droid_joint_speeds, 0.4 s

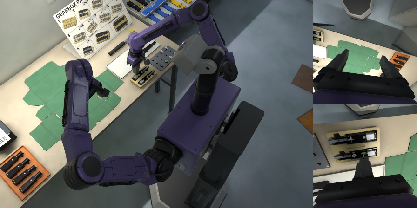R joints 118 39 44 98 -45 -66 62, 517 -191 39, -1 14 -99, 4 99 14, 1. L joints 152 44 54 107 96 111 -166, 427 189 309, 0 0 -100, 0 100 0, 94. Torso joints 687. Base. Camera -108 499 1260, 29 -41 -86, -82 -57 0

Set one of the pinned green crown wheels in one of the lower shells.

[0.01, 0.01, -0.02, 0.04, -0.02, 0.02, 0.01, 0.95, 0.00, 0.00, 0.00, 0.00, 0.00, 0.00, 0.00, 0.00, 0.000, 0.000, 0.000, 0.000]
